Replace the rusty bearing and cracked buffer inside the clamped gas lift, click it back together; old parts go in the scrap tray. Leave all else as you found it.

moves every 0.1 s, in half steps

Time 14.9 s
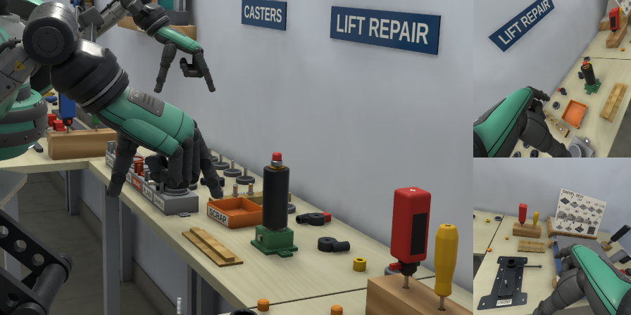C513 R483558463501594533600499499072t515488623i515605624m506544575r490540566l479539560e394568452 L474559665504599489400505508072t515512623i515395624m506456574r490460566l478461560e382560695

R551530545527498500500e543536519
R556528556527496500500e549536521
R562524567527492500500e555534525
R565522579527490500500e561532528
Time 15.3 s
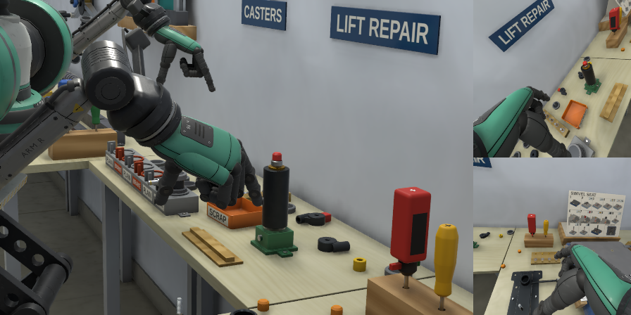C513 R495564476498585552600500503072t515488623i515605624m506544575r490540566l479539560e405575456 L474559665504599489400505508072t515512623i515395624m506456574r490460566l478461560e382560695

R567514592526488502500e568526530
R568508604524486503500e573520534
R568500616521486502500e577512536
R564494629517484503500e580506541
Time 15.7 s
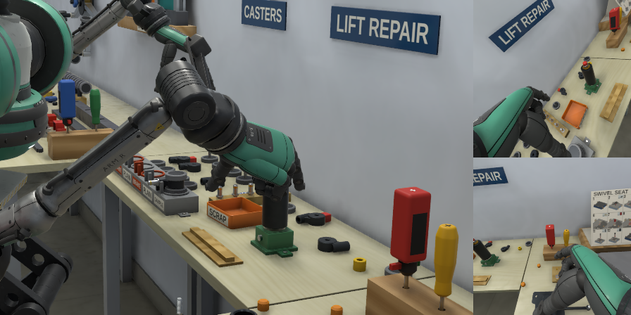C513 R510565499490575565599502514072t515488623i515605624m506544575r490540566l479539560e421579463 L474559665504599489400505508072t515512623i515395624m506456574r490460566l478461560e382560695

R559490639515482504500e583500544
R553484651512482504500e583494549
R544482660510482503500e581488553
R533480668505482504500e581478555
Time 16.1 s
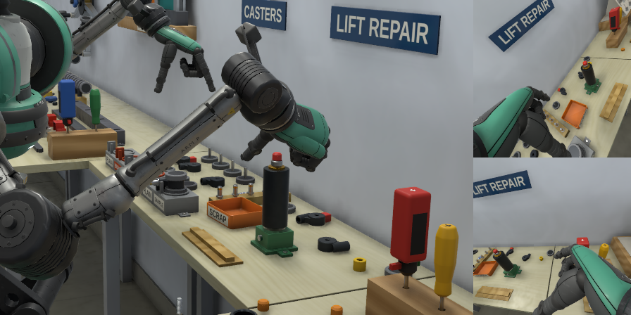C513 R521562532477570568596504528072t515488623i515605624m506544575r490540566l479539560e440577473 L474559665504599489400505508072t515512623i515395624m506456574r490460566l478461560e382560695

R519478673501482504500e578470558
R508478673497482502500e574462560
R497480669493484500500e568454562
R487484659486486498500e563448561
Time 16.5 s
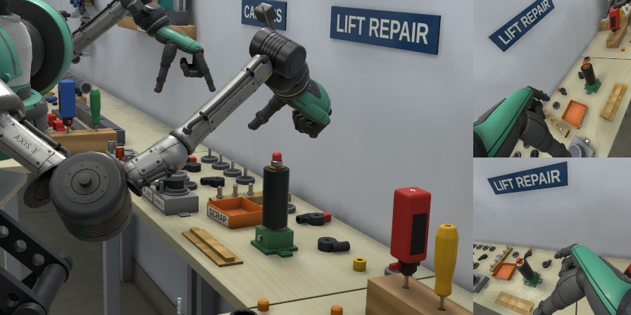C513 R523558568466572561591508541072t515488623i515605624m506544575r490540566l479539560e457569486 L474559665504599489400505508072t515512623i515395624m506456574r490460566l478461560e382560695

R479488647484488494500e556442558
R475496635483490493500e548438557
R473502622479492491500e539436556
R473508604476494487500e533434553
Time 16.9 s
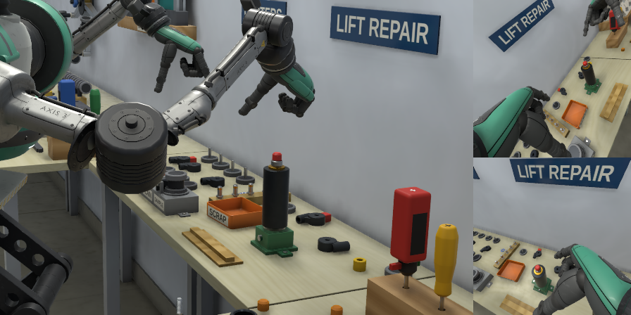C513 R518558596466582546588511546072t515488623i515605624m506544575r490540566l479539560e468555499 L474559665504599489400505508072t515512623i515395624m506456574r490460566l478461560e382560695

R476514588477496485500e526436550
R483516573477498485500e520436545
R488518560478498483500e515440546
R494518546477500482500e509442540
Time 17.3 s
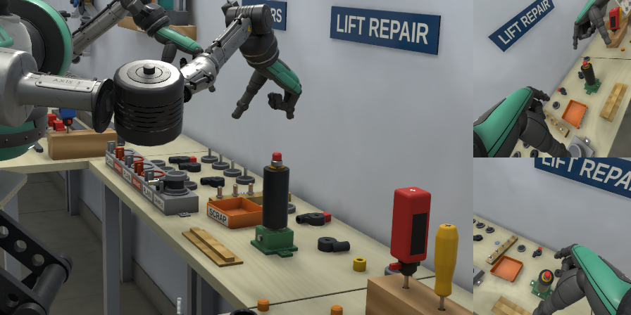C513 R516562611475592530588509547072t515488623i515605624m506544575r490540566l479539560e472541509 L474559665504599489400505508072t515512623i515395624m506456574r490460566l478461560e382560695

R500516534479502481500e505444535
R503514525482502481500e502452530
R507512517484502484500e500458527
R508508511487502485500e498458526
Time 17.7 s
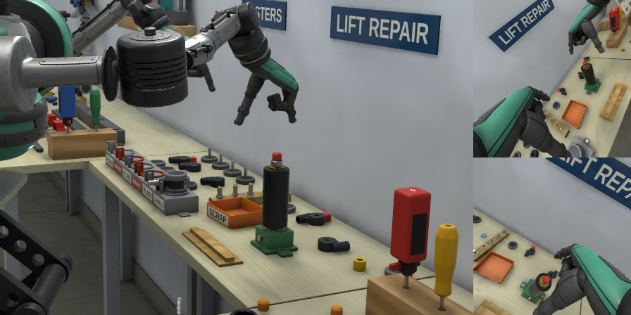C513 R517566615487598517590505544072t515488623i515605624m506544575r490540566l479539560e473530516 L474559665504599489400505508072t515512623i515395624m506456574r490460566l478461560e382560695

R510508507488504486500e497468520
R511504505490504490500e496476515
R508504501491502491500e498482514
R504502502495500493500
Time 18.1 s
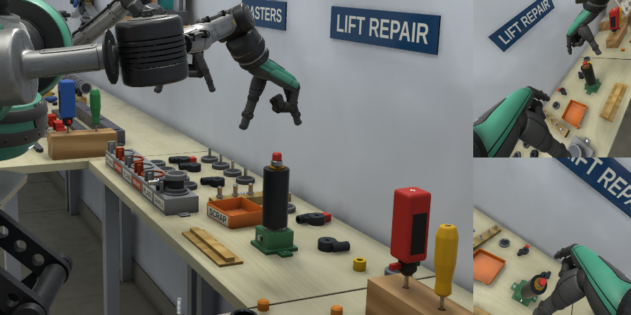C513 R519567616494599510591501542072t515488623i515605624m506544575r490540566l479539560e472525520 L474559665504599489400505508072t515512623i515395624m506456574r490460566l478461560e382560695

R503500500498500497500
hold
hold
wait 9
R502512499t500503501i500491502 Lt500497501i500509502
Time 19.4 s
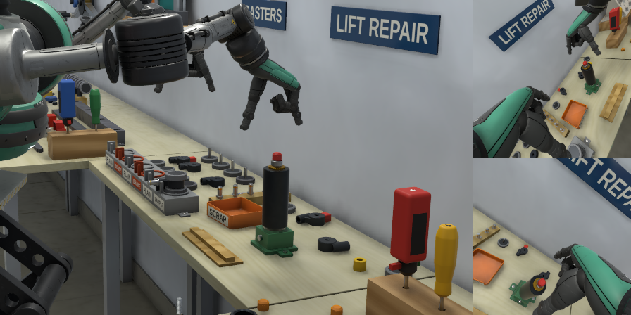C513 R520567616495599509591500542072t515488623i515605624m506544575r490540566l479539560e472524521 L474559665504599489400505508072t515512623i515395624m506456574r490460566l478461560e382560695

R503526498t500508502i500486502 Lt500491502i500514502
R503542498t500511501i500484497 Lt500489501i500516497
R506552498t500511501i500488493e502516499 Lt500488501i500512493
R505556497t500509498i500489486 Lt500491498i500511486
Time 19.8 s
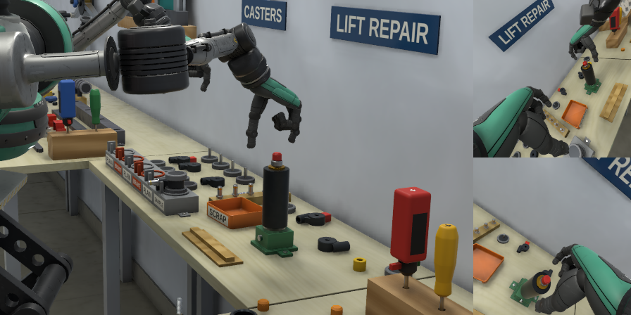C513 R521577616495599509591501542049t515500625i515585620m506544575r490540566l479539560e473528520 L474559665504599489400505508049t515499625i515415620m506456574r490460566l478461560e382560695

R505552497t500509493i501489485 Lt500491493i501511486
R505542497502500499500t500511486i501490490 Lt500489485i501510490
R503530498t500511484i501490496 Lt500489484i501508495
R502516499t501511488i501494499 Lt500490488i500502499
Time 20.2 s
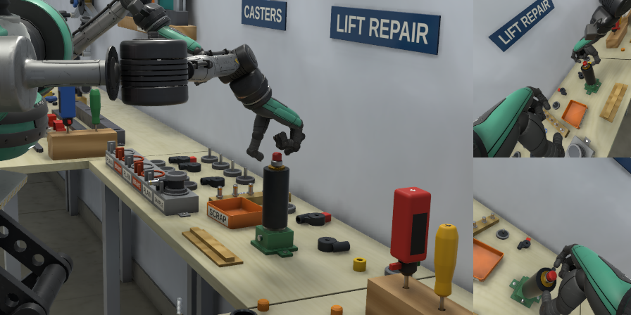C513 R522585615496599510591500542028t516514610i517572608m506544575r490540566l479539560e473532520 L474559665504599489400505508029t516485610i516427608m506456574r490460566l478461560e382560695

Rt501512494i501495500 Lt500495497i500501499
Ri500499500 Lt500495500i501507498m500500499r500500499l501500498
Rt500503499i501493498m500500499r500500499l500500499 Lt500499499i500502500m500500501r499500500l501500499
R500498500t500497500i500499500m500500499l501500500 Lt500497498i500502500m500501500r499500500
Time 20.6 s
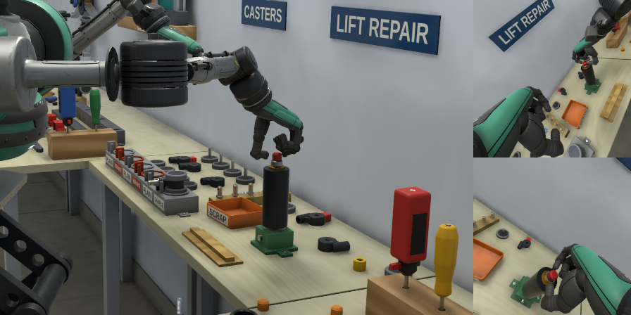C513 R522586615496599510591500542017t517523606i517566607m506544574r490540566l478539559e473533520 L474559665504599489400505508022t516480607i517431607m506456574r490460566l479461559e382560695

Rt501500500m500499500 Lt501488495i501508497m500500498r500499498l500500498
Rt500503499i500498499m500499500 Lt501497500i500499501m500500499r501500500l500500501
R500498500t501511497i502490496m500500498r500501498l500500498 Lm500500501l500500501
Rt500503500i500501500m500501500r500501500l500500501 Li499494502
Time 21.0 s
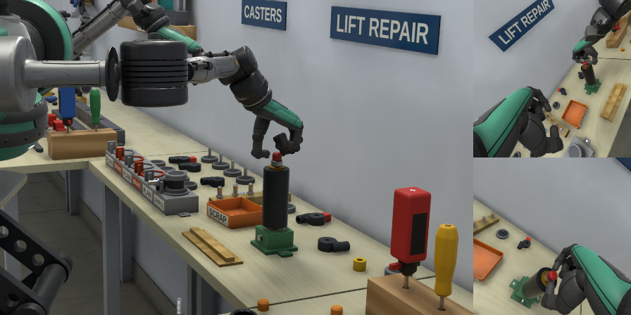C513 R522586615496599510591500542010t517528605i518563606m506543573r490540565l479539558e473533520 L474559665504599489400505508017t517476606i517430608m506457574r491460566l479461560e382560695

R500498500t500500501r500500501l500500501 Lm500500501
Ri499506502l500500501 Lt500501500
Ri499502501m500500501
R502502499
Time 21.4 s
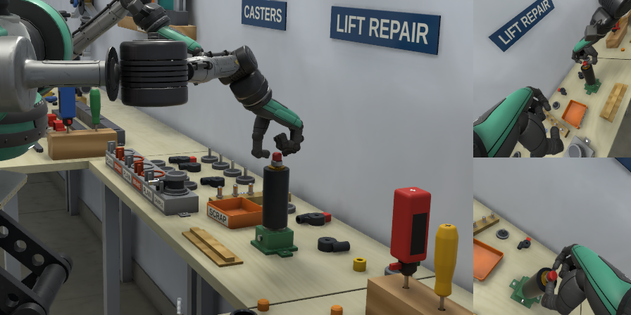C513 R522585615496599510591500542015t517526606i517569608m506544574r490540566l479539560e473533520 L474559665504599489400505508019t517477607i517429608m506457574r491460566l479461560e382560695

R503508498
R503510498
hold
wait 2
Rt501505500i501495500
